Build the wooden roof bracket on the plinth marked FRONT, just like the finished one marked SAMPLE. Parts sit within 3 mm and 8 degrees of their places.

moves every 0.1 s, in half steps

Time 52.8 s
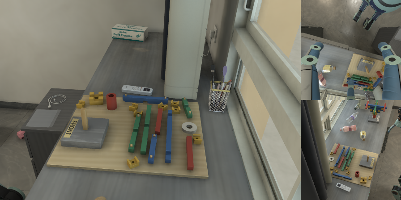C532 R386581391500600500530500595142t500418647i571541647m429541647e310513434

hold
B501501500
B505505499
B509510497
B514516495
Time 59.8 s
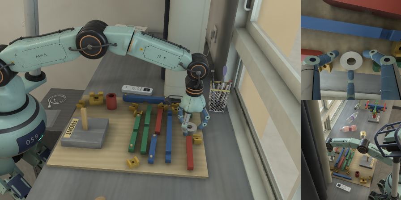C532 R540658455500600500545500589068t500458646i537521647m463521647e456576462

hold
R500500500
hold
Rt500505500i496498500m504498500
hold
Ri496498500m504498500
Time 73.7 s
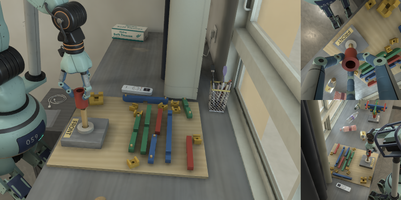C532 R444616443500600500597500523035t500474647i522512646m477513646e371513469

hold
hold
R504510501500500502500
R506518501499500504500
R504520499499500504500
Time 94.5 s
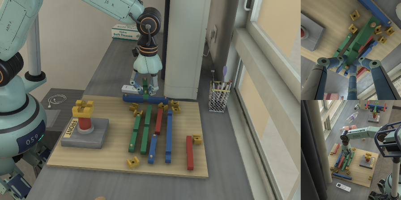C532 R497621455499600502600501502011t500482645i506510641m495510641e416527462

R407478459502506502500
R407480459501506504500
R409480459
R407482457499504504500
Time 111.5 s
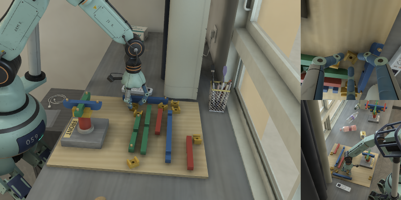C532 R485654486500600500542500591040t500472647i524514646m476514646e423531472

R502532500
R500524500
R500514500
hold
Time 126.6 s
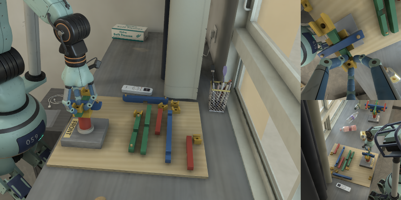C532 R446621431498600499546500411023t500484647i513508646m476514647e381514466

hold
Rt500503498m504497498
Rt500501500i499500500m501499500
Rt500499500i501501500m499501500
Rt500497500i503502500m497502500
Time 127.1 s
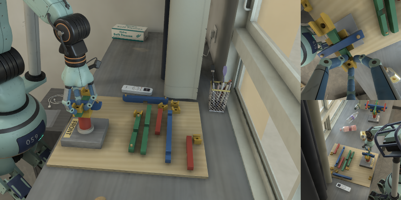C532 R446621431498600499546500411024t500484647i513508646m476515647e381514466

Rt500494500i505502500m496502500
Rt500487499i510505500m492504499
Rt500487499m496501499
Rm501499499
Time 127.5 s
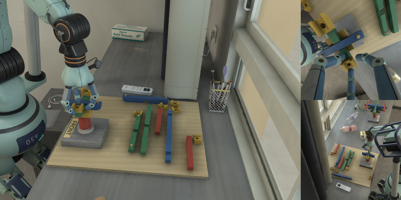C532 R446621431498600499546500411042t500472646i520512646m470518646e381514466

Rt500499500m506496500
Rt500503500
R500498500i501500500
R500496500m502499500
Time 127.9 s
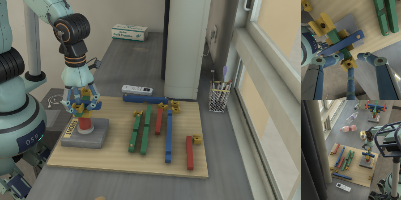C532 R446621431498600499546500411040t500472646i523514646m475514646e381514466

R500492500
R500476500
R502460502500498500500
R511460510500492500500
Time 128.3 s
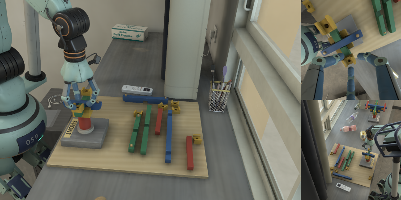C532 R446616431498600499547500412039t500472646i524514646m476514646e378513467

R524470519500484500500
R538488529500474502500
R549502537500468500500
R553510542502466500500
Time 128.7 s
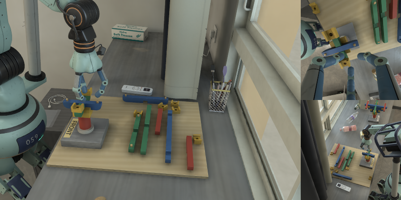C532 R454612437498600498562500421039t500472646i524514646m476514646e380514465

R553514542502464500500
R553516542502464498500
R553518542500464498500
R553518540500466498500
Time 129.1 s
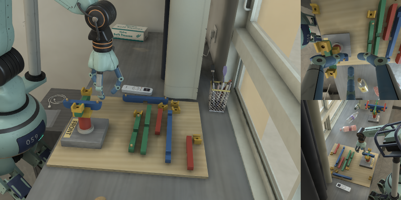C532 R465616446498600498580501441039t500472646i524514646m476514646e389515463

R553520542502466498500
R553522542502464498500
R553522542502464498500
R553522542500466498500
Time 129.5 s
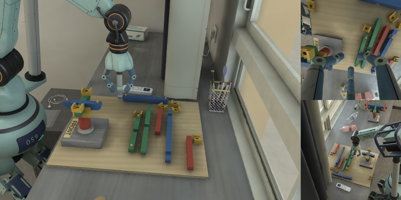C532 R477620455499600499593501463039t500472646i524514646m476514646e400519463

R553524542500466498500
R551524539502466500500
R553524542502464500500
R555526542500464498500
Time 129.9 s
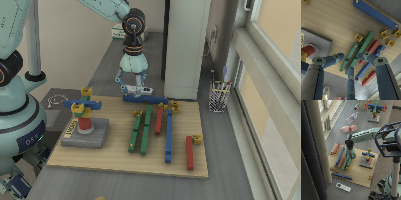C532 R488626464498600499599501489039t500472646i524514646m476514646e411524464

R553526542500466498500
R553526542502464498500
R551526539502466498500
R553528542500466498500
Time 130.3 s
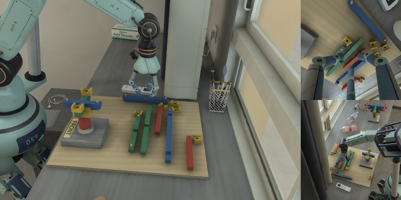C532 R500631473499600499599501516039t500472646i524514646m476514646e422530467

R553528542500464498500
R553530542500464500500
R551530541502466500500
R553532542502466498500
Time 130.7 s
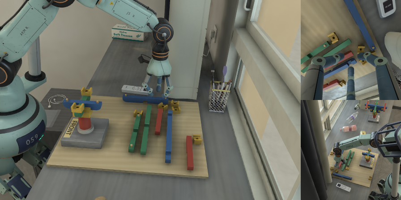C532 R511638482499600499591501541039t500472646i524514646m476514646e433539472

R553532540500466498500
R551532539500466498500
R549532537500468498500
R544532534500470498500
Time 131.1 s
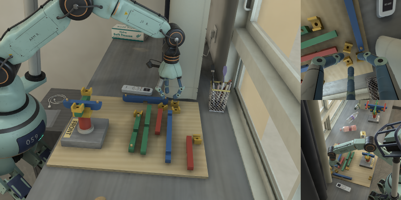C532 R523645490499600500578501563039t500472646i524514646m476514646e443551477

R536530529500476498500
R526524520502482498500
R514516512502490500500
R507508505500496500500
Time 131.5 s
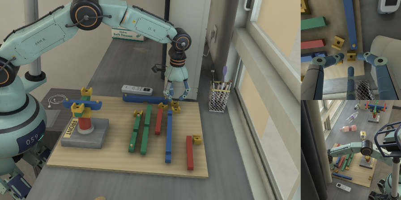C532 R528650495499600500568500573039t500472646i524514646m476514646e448559480

R504506503
R502502502500498498500
hold
R500500500500500500500
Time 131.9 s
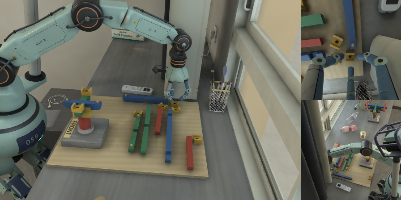C532 R529651496500600500567500574039t500472646i524514646m476514646e448559480

hold
hold
hold
R501510496500502500500t500501500i497498499m503498499
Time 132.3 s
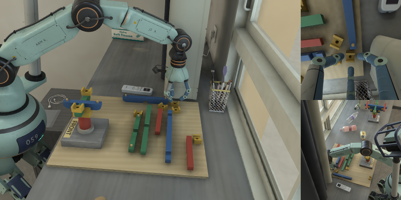C532 R529651495500600500568500574039t500472646i524514646m476514646e448559480

R503522494500502498500t500502500i496498499
R503530496t500501500i498499499m502499499
R500532498t500500501i502501501m499501501
R500524500
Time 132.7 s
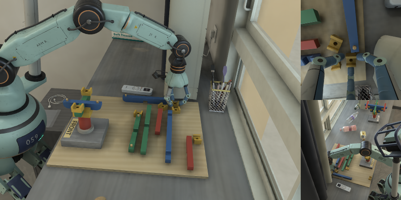C532 R529657495500600500568500573036t500473647i522513646m478513646e449561480

R500514500i502501501
R500506500
hold
hold
Rt500506500i496498500m504497500
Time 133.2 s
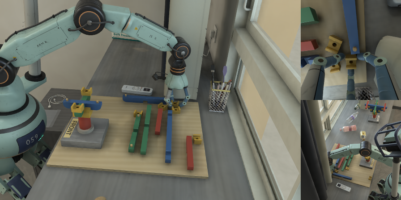C532 R529658495500600500568500573037t500473647i523513647m477514647e450562480

hold
Ri496497500m505497500
Rt500506500i495497500m505497500
Rt500504499i497498499m503498499
